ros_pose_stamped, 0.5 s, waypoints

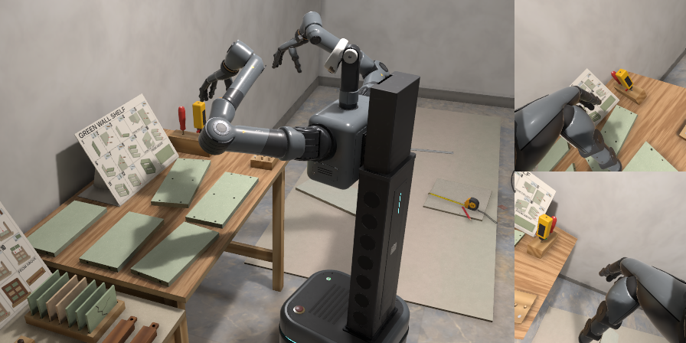R 489 -291 334, 0 0 -100, 100 0 0, 96, tips 17 -13 122, 29 106 123, 6 107 125, -18 107 121. L 486 145 334, 0 0 -100, -100 0 0, 96, tips 17 13 122, 29 -106 123, 6 -107 125, -18 -107 121. Base. Camera -763 1599 1092, 52 -70 -48, -80 -59 -1
right_pose: {position: {x: 0.4888, y: -0.2911, z: 0.3342}, orientation: {x: -0.707, y: -0.707, z: 0.000, w: 0.000}}
right_gripper: {position: 0.0960}
right_thumb: {thumb_x: 0.0168, thumb_y: -0.0127, thumb_z: 0.1219}
right_index: {index_x: 0.0291, index_y: 0.1060, index_z: 0.1235}
right_middle: {middle_x: 0.0056, middle_y: 0.1070, middle_z: 0.1246}
right_ring: {ring_x: -0.0180, ring_y: 0.1068, ring_z: 0.1211}
left_pose: {position: {x: 0.4858, y: 0.1452, z: 0.3344}, orientation: {x: -0.707, y: 0.707, z: 0.000, w: 0.000}}
left_gripper: {position: 0.0960}
left_thumb: {thumb_x: 0.0169, thumb_y: 0.0127, thumb_z: 0.1219}
left_index: {index_x: 0.0291, index_y: -0.1060, index_z: 0.1235}
left_middle: {middle_x: 0.0056, middle_y: -0.1069, middle_z: 0.1246}
left_ring: {ring_x: -0.0180, ring_y: -0.1070, ring_z: 0.1210}
base: {forward: 0.0000, left: 0.0000, turn_left: 0.000}

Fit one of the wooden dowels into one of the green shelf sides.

right_pose: {position: {x: 0.4905, y: -0.2901, z: 0.3340}, orientation: {x: -0.707, y: -0.707, z: 0.000, w: 0.000}}
left_pose: {position: {x: 0.4861, y: 0.1463, z: 0.3340}, orientation: {x: -0.707, y: 0.707, z: 0.000, w: 0.000}}
base: {forward: -0.0621, left: 0.0033, turn_left: -0.108}
